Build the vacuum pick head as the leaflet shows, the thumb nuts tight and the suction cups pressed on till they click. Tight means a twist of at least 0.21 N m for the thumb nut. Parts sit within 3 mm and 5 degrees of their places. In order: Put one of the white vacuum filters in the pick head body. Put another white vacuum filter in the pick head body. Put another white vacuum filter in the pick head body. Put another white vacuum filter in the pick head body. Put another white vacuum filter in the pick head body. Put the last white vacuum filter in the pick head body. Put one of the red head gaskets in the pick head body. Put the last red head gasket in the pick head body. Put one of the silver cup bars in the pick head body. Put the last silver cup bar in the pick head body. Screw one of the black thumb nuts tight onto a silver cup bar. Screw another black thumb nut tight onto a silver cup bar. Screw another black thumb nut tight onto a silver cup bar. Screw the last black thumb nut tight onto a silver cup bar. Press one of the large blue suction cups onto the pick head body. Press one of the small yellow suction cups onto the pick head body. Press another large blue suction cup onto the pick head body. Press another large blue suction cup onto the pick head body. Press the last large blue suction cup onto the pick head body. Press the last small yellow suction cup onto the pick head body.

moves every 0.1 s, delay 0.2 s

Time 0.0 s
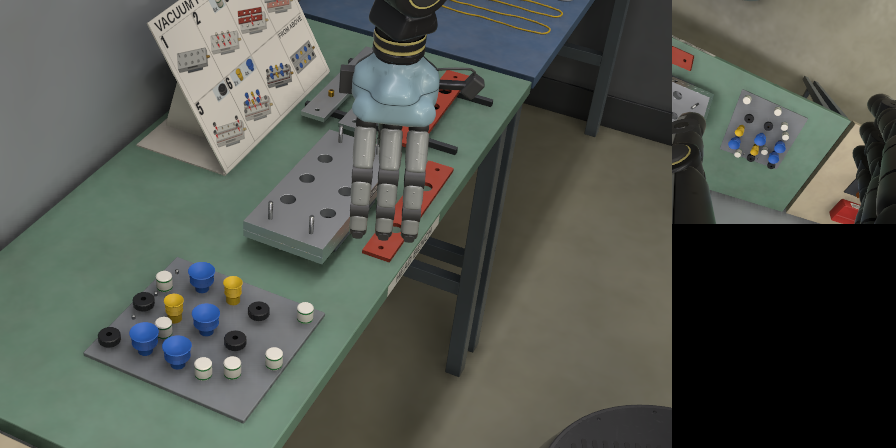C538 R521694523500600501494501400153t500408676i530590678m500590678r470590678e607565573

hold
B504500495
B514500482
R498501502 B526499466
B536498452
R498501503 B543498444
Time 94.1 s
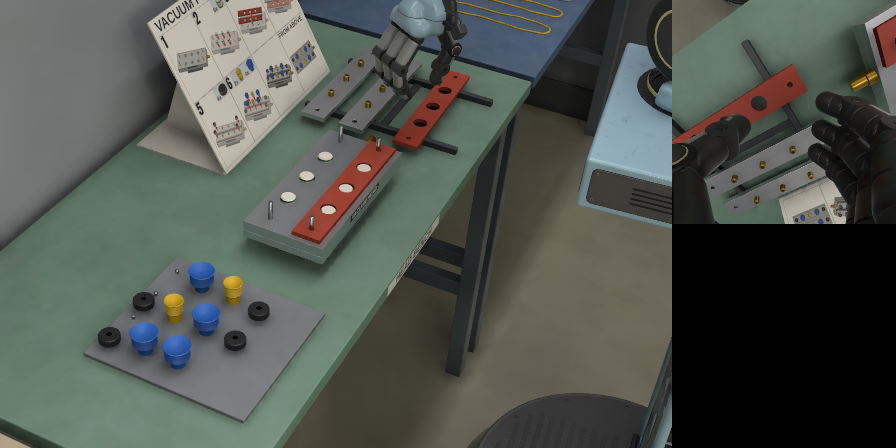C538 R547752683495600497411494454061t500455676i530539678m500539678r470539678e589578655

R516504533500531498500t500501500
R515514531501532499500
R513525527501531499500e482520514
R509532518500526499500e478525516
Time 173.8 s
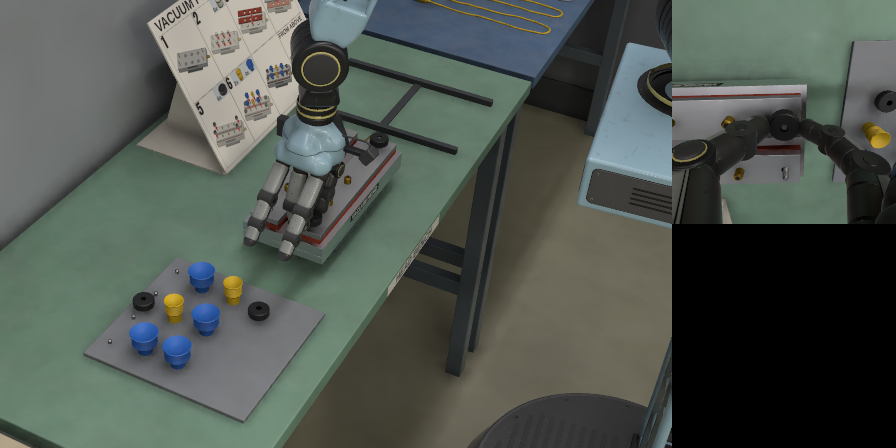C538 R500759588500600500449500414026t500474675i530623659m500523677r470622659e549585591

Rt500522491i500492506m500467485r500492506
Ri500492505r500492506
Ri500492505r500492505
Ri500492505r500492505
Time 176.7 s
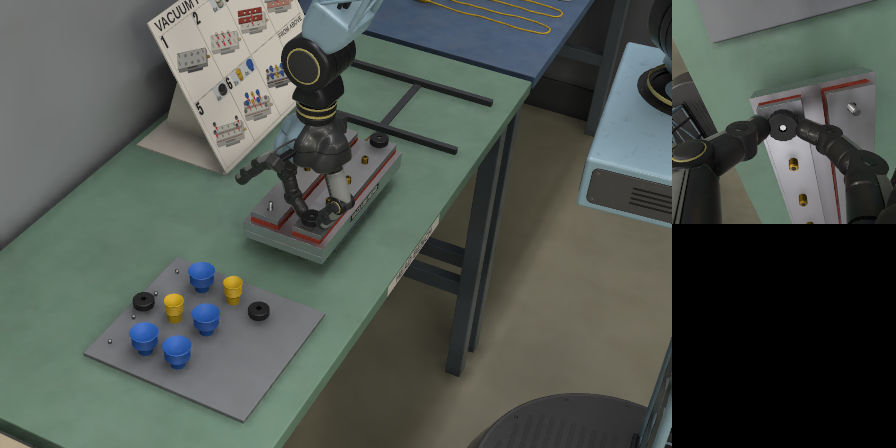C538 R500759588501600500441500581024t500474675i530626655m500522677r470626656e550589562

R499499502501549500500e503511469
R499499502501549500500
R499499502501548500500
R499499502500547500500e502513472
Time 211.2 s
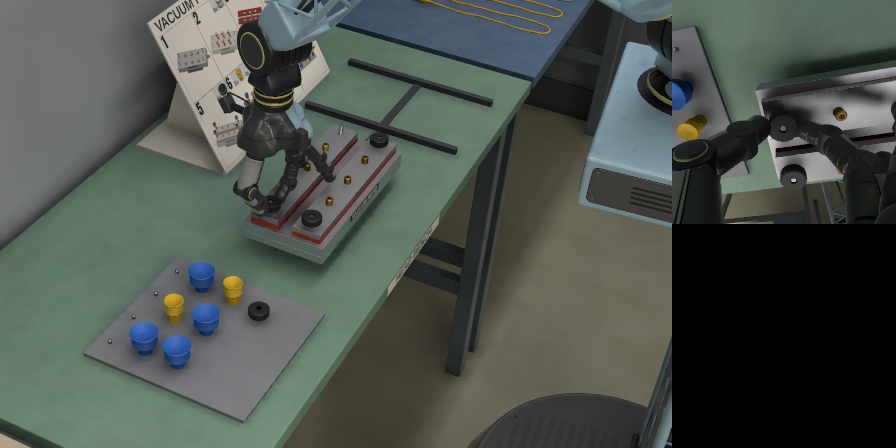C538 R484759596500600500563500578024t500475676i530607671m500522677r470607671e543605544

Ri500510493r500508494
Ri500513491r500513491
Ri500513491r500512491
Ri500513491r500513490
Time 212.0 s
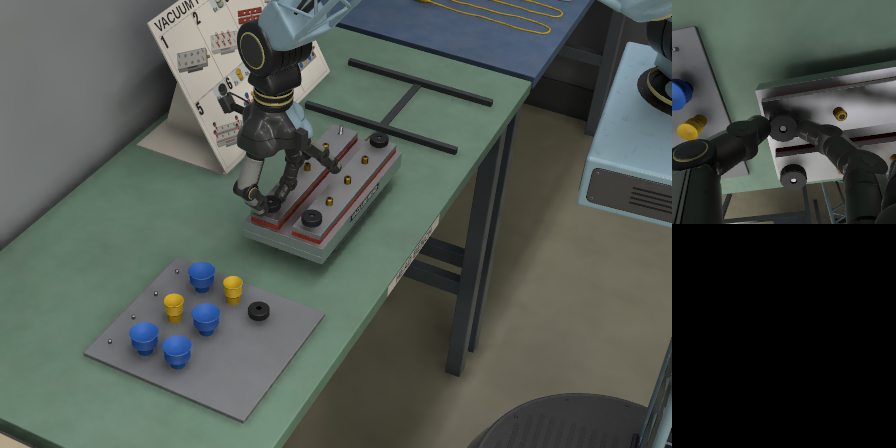C538 R484759596500600500563500578024t500475676i530623659m500522677r470624658e543605544

hold
hold
R501499500500515500500e501506490
R501499500500530500500
R501499500500539501500
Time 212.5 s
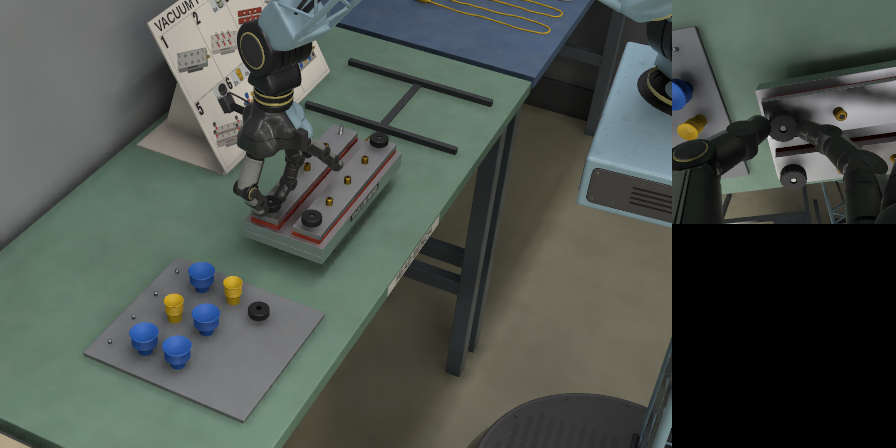C538 R484759596500600500565500576024t500475676i530624658m500522677r470626655e543605544

R501499500500543501500e502513481
R501499500500543500500
R500499500500543500500e501515482
R500499500499543500500
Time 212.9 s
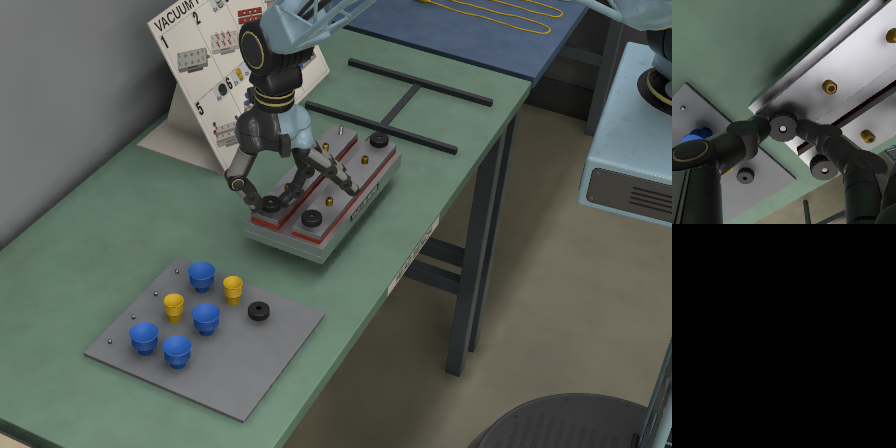C538 R484759596500600500597500526024t500474676i530624657m500522677r470626655e544610537

R501499500499542500500e501514484
R500499500500542500500
R500499500500536500500
R501500501500493500500e500498502
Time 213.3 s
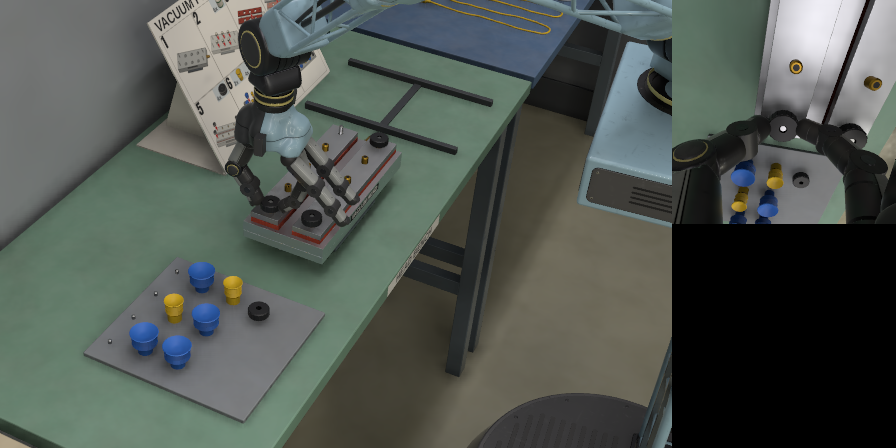C538 R484759596500600500593500463024t500475676i530624657m500522678r470626655e544616529

hold
hold
hold
hold
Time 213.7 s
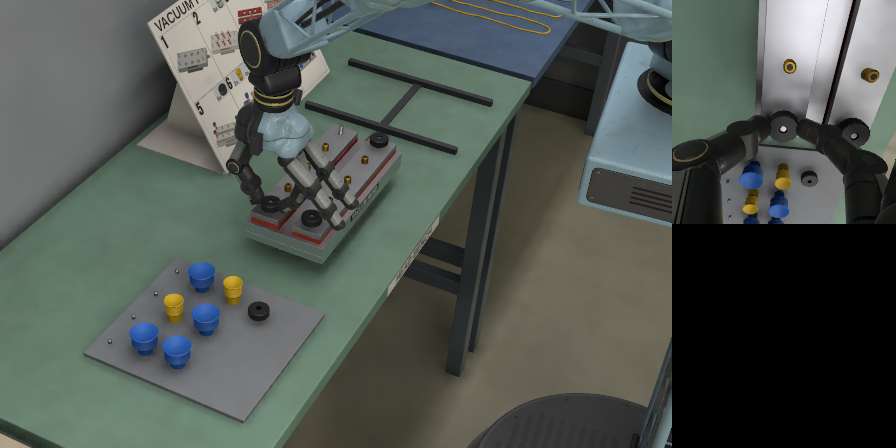C538 R484759596500600500592500462024t500475675i530624657m500522678r470626655e544617528

R501499500500508500500
R500499500500514500500
R500500500500510500500
hold
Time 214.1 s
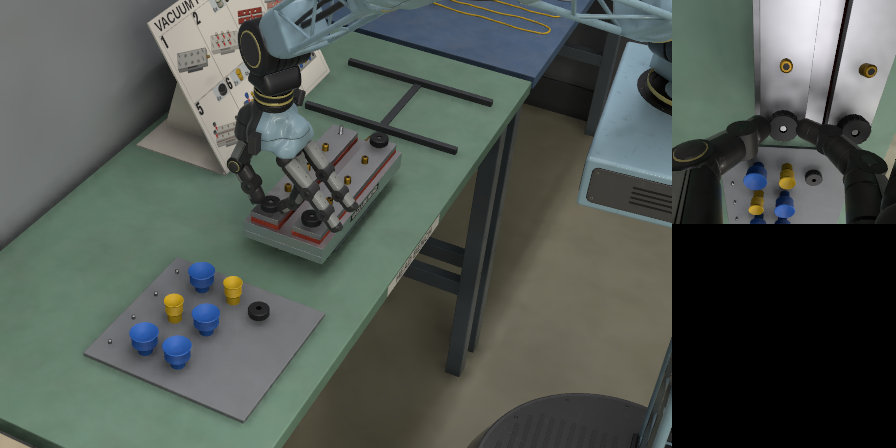C538 R484759596500600500587500451024t500475675i530624657m500522678r470626655e544618527

hold
R501499500t500518493i500503497m500473489
R501498500t500506498i500501499m500490497
Rt500499500i500501500m500500501
Rm500501500
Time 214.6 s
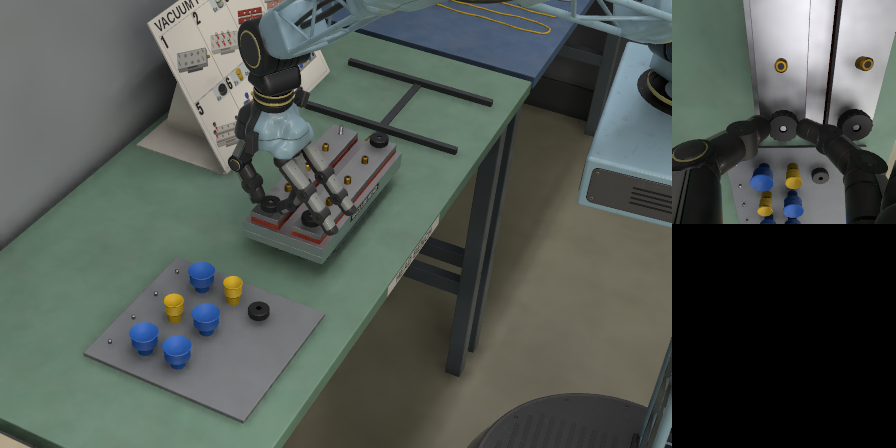C538 R484759596500600500586500450025t500474676i530624657m500522678r470626655e544618527

hold
Rt500500499m500501499
R500500500500501500500t500498499i500500501m500502499
Rt500494500m500507500
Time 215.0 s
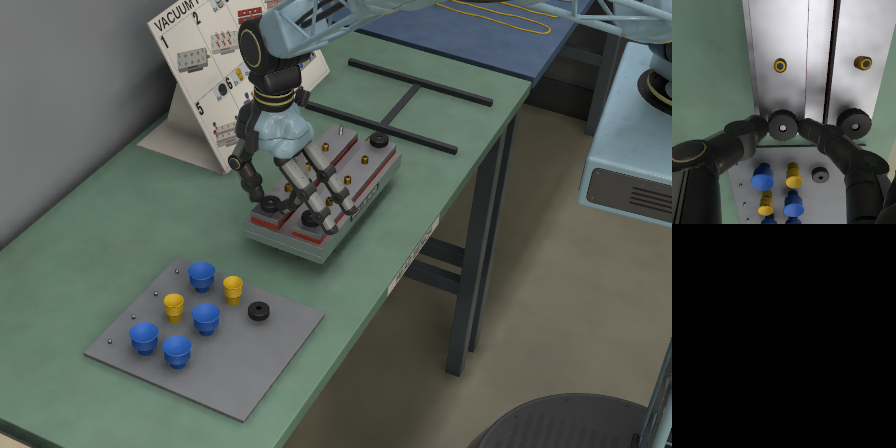C538 R484759596500600500586500449029t500472676i530625657m500524678r470626655e544618527

Rt500494500m500506500r500499501
Rt500496500i500500499
R500495500t500499500
R500488500i500504496
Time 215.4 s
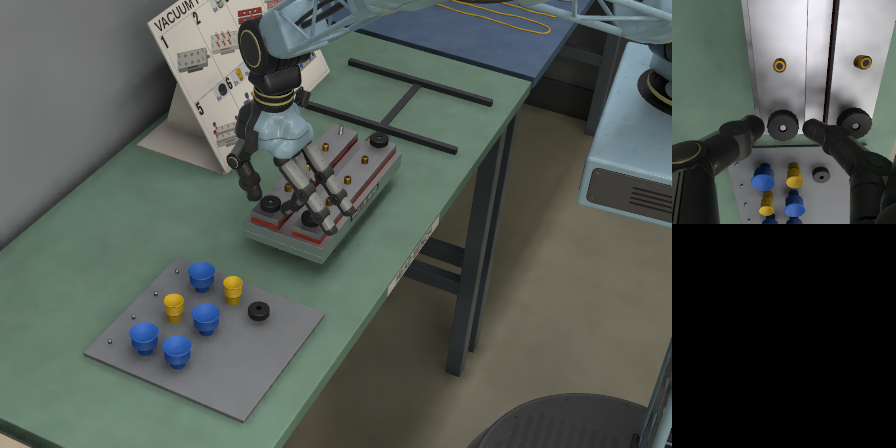C538 R484759596500600500586500448040t500467676i530622659m500530678r470626656e544618527

R500483491500496500500i500503497
R499481478500490500500i500503497e517487488
R498485463500481500500i500503497e520488484
R497493451500472500500i500503497e521489483
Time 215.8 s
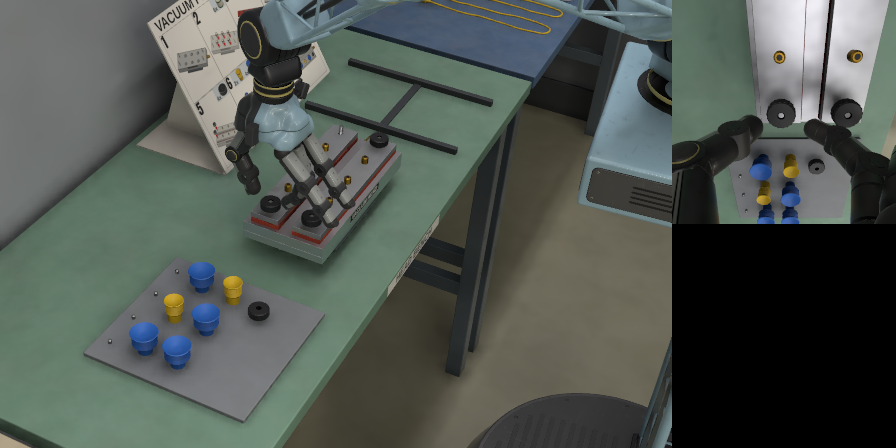C538 R484753593500600500588500452041t500467675i530620661m500531678r470625656e547615526

R497499445500467500500i500503497e521491484
R497500444500466500500i500503497e519493485
R497500450500470500500i500503497e516495487
R497501456500476500500
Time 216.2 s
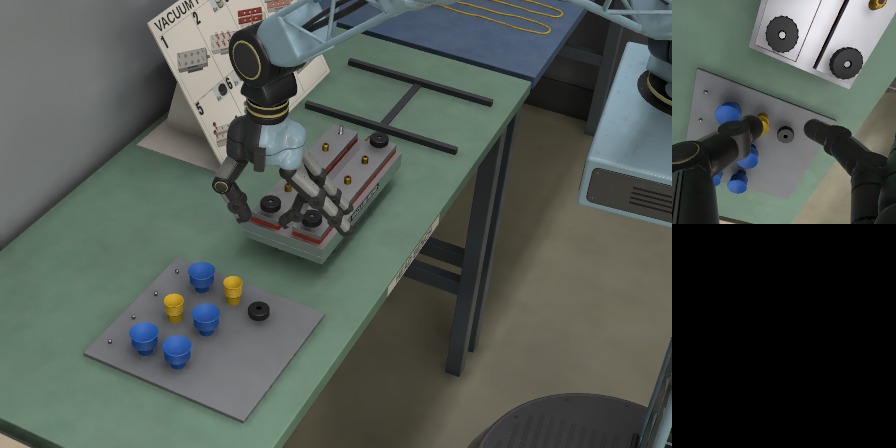C538 R482750572500600500600500494041t500467675i530617663m500531678r470625656e556610519

R498505469500484500500i500505496
R500509484499491500500
R499508494499496500500
R499504499i500505496
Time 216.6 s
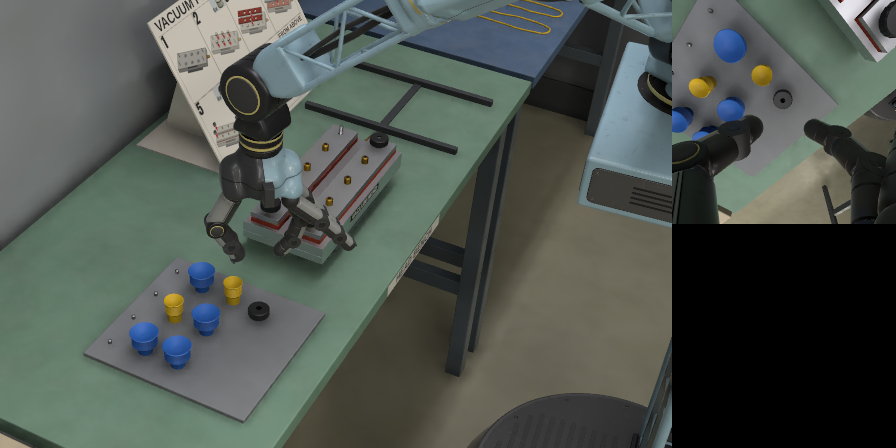C538 R481753555500600500596500527041t500467675i530619662m500531678r470625656e561609514

Ri500505496
hold
hold
R501503500
